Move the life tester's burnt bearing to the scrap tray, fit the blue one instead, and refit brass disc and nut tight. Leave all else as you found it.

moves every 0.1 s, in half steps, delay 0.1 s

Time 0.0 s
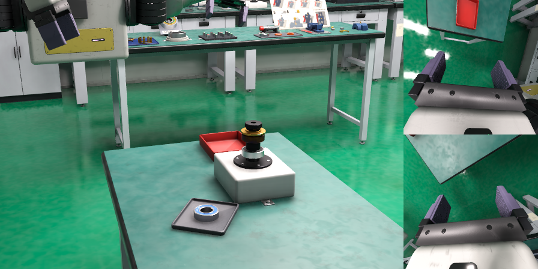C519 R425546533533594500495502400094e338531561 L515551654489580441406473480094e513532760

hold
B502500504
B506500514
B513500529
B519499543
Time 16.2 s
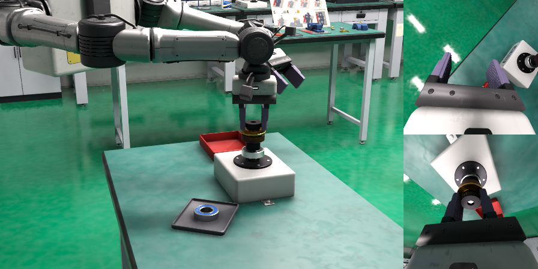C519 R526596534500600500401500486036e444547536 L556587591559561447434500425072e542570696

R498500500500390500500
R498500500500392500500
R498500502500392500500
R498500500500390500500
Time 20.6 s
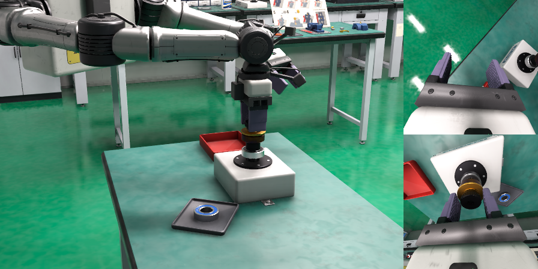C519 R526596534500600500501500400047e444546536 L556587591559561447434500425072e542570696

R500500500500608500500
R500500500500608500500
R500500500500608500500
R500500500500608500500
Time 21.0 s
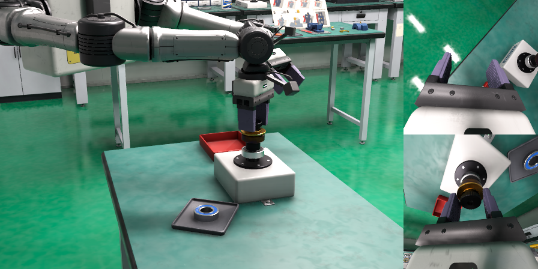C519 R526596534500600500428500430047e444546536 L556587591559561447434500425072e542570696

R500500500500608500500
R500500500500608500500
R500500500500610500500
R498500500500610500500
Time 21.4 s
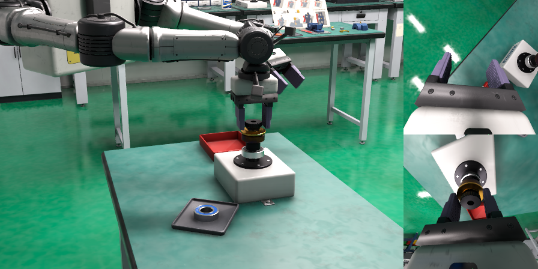C519 R526596534500600500400500505047e444546536 L556587591559561447434500425072e542570696

R498500500500608500500
R500500500500608500500
R500500500500608500500
R500500500500608500500
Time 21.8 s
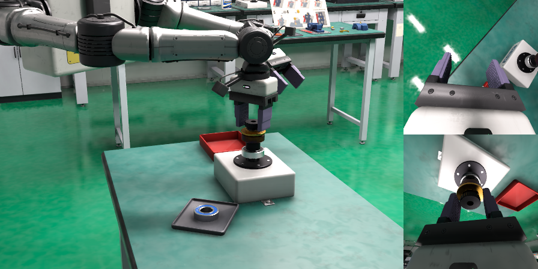C519 R525596534500600500435500576047e444546536 L556587591559561447434500425072e542570696

R500500500500580500500
R500500500500536500500
hold
hold
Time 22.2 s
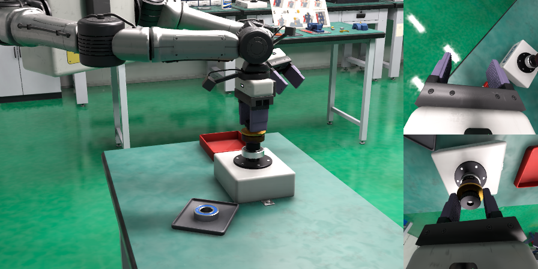C519 R525596534500600500467500594047e444547536 L556587591559561447434500425072e542570696

R500500500500500500483
hold
hold
hold
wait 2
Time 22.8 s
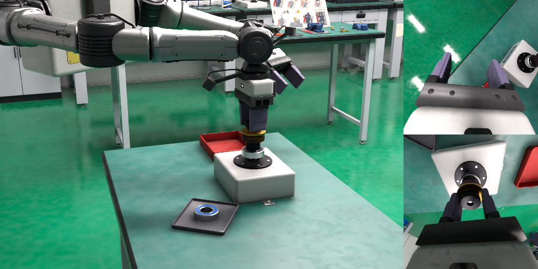C519 R525596534500600500468500595037e444547536 L556587591559561447434500425072e542570696

hold
hold
R500500502502488500500
R500500502502448500490
R500500502500410500500
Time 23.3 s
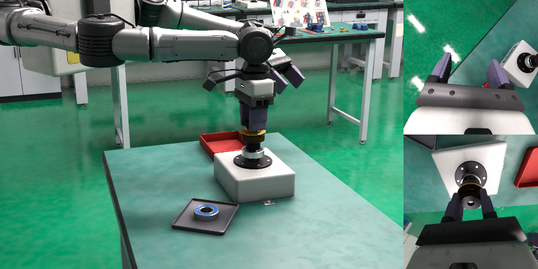C519 R525596534500600500460500591036e444547536 L556587591559561447434500425072e542570696

R500500502500394500500
R500500502500392500500
R500500502500392500500
R498500502500392500500
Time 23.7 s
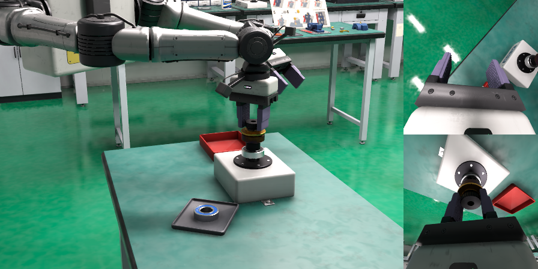C519 R526596534500600500407500536036e444546536 L556587591559561447434500425072e542570696

R498500502500392500500
R498500502500390500500
R498500502500390500500
R498500502500392500500
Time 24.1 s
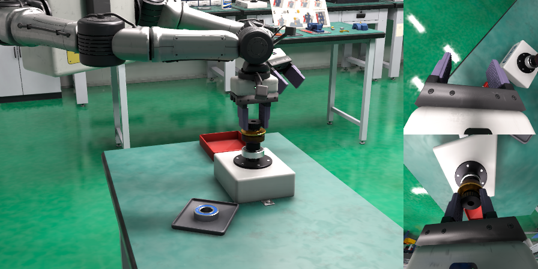C519 R526595534500600500410500456036e444546536 L556587591559561447434500425072e542570696

R498500502500390500500
R498500502498390500500
R498500502498392500500
R498500500500392500500
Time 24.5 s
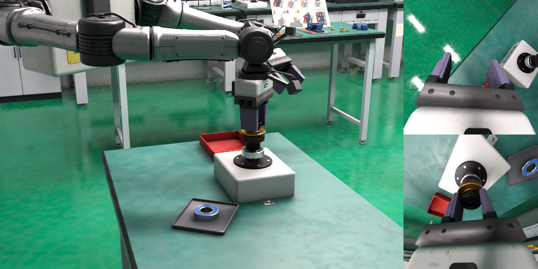C519 R526595534500600500471500404036e444546536 L556587591559561447434500425072e542570696

R498500500500390500500
R498500500498390500500
R498500500500390500500
R498500500500392500500
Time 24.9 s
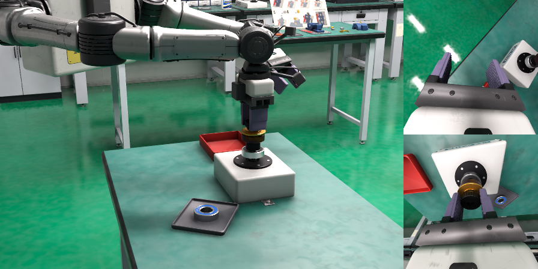C519 R526595534500600500550500414036e444546536 L556587591559561447434500425072e542570696

R498500500500392500500
R498500500500390500500
R498500500500392498500
R498500500500392498500
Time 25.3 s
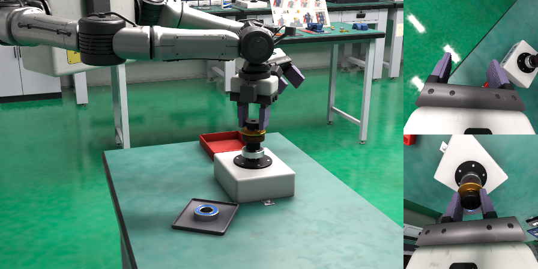C519 R526595534500600500598500478036e444546536 L556587591559561447434500425072e542570696

R498500500500392500500
R500500500500392500500
R500500500500390498500
R500500500500390498500
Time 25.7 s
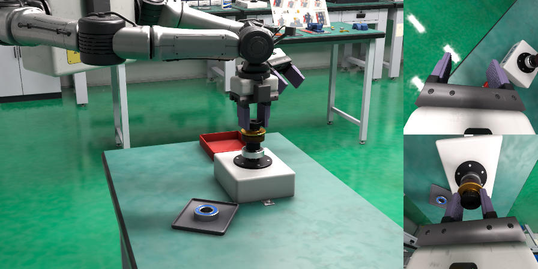C519 R526595534500600500583500556036e444546536 L556587591559561447434500425072e542570696

R500500500500390500500
R500500500500402500500
R500500500500442500500
hold
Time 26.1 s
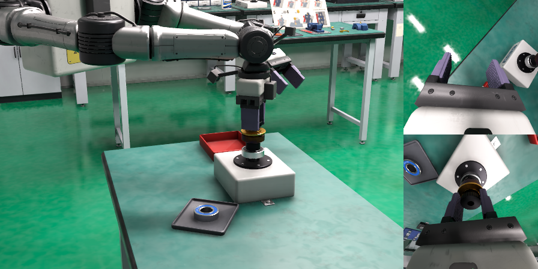C519 R525595534500600500523500597036e444546536 L556587591559561447434500425072e542570696

hold
R500500500500500500511
hold
hold
hold
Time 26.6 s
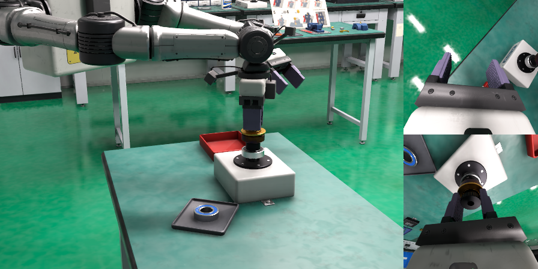C519 R525595534500600500519500598037e444546536 L556587591559561447434500425072e542570696

hold
hold
hold
R500500500500528500500
R500500500500572500500
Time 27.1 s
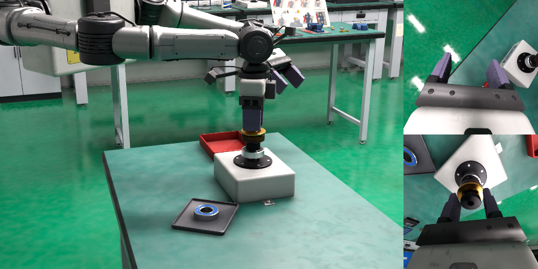C519 R525595534500600500522500597047e444546536 L556587591559561447434500425072e542570696

R500500500500600500500
R500500500500608500500
R500500500502608500500
R500500500502608500500
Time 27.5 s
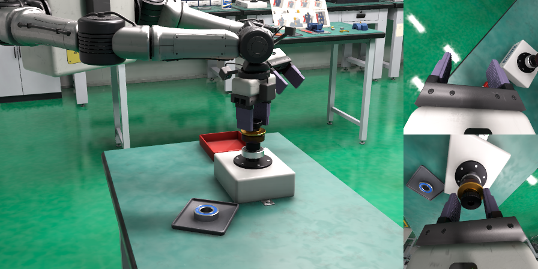C519 R526595534500600500582500557047e444546536 L556587591559561447434500425072e542570696

R500500500500608500500
R500500500500608500500
R500500500500608500500
R500500500500610500500
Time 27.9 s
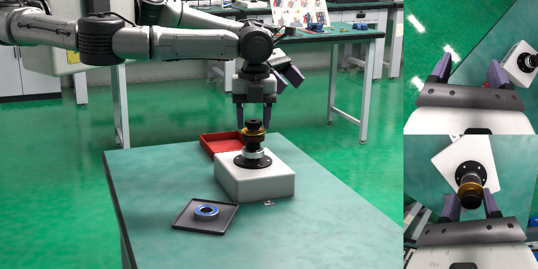C519 R526595534500600500598500479047e444546536 L556587591559561447434500425072e542570696

R500500500500608500500
R500500500500608500500
R500500500500608500500
R500500500500608500500
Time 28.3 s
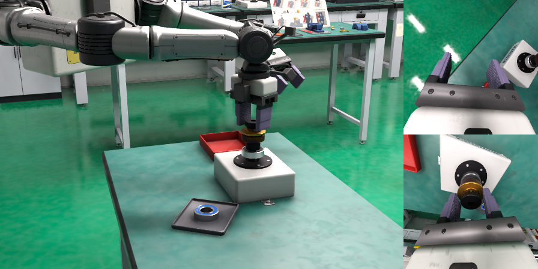C519 R526595534500600500551500414047e444546536 L556587591559561447434500425072e542570696

R500500500500608500500
R500500500500610500500
R500500500500610500500
R500500500500608500500
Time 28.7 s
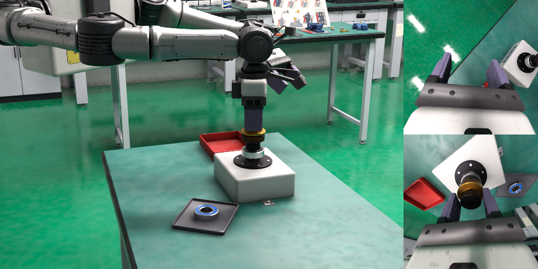C519 R526595534500600500472500404047e444546536 L556587591559561447434500425072e542570696

R500500500500608500500
R500500500500608500500
R500500500500608500500
R500500500500608500500
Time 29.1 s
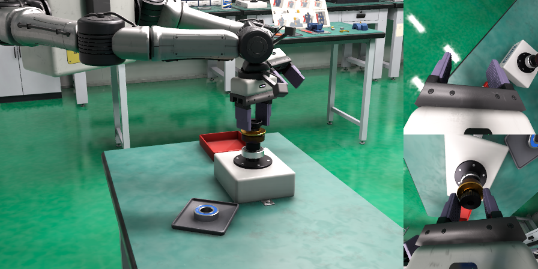C519 R526595534500600500411500455047e444546536 L556587591559561447434500425072e542570696

R500500500502608500500
R500500500502608500500
R500500500500608502500
R500500500500608502500e498506502
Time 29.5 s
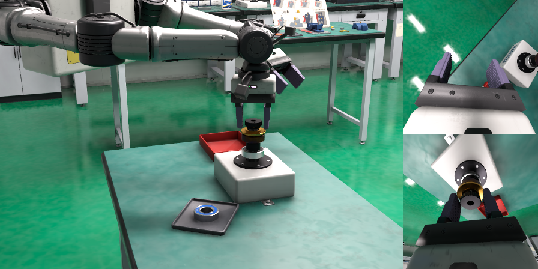C519 R526595534500600500406500534047e444546536 L556587591559561447434500425072e542570696

R500500500500610500500
R500500500500608500500
R500498500500580500500
R500500500500536500500
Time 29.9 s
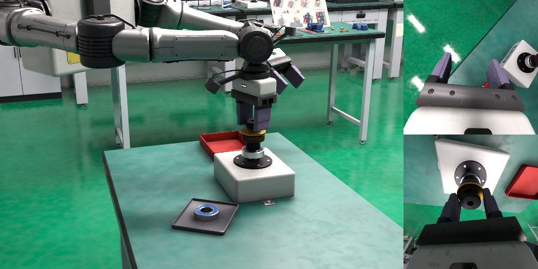C519 R525595534500600500459500591047e444547536 L556587591559561447434500425072e542570696

R500500500
hold
R500500500500500500483
hold
hold
